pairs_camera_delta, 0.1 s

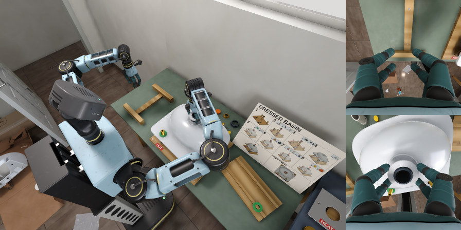R 120 2 914, 13 56 82, 49 69 -54, 52, tips 19 -34 131, 19 34 131, -19 34 131, -19 -34 131. L -249 -211 1117, 8 58 81, 68 56 -47, 35, tips 19 25 131, 19 -25 131, -19 -25 131, -19 25 131. Base. Camera 1013, -7 -58 -81

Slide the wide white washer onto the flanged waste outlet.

R: position x=+1 y=+9 z=+14 rotation rx=-1.6 ry=-2.2 rz=+1.7 grip=-3 thumb thumb_x=+0 thumb_y=+1 thumb_z=+0 index index_x=+0 index_y=-3 index_z=+0 middle middle_x=+0 middle_y=-3 middle_z=+0 ring ring_x=+0 ring_y=+3 ring_z=+0 | L: position x=+0 y=+0 z=+0 rotation rx=+0.0 ry=+0.0 rz=+0.0 ring ring_x=+0 ring_y=+0 ring_z=+0 | base forward=+0 left=+0 turn_left=+0.0
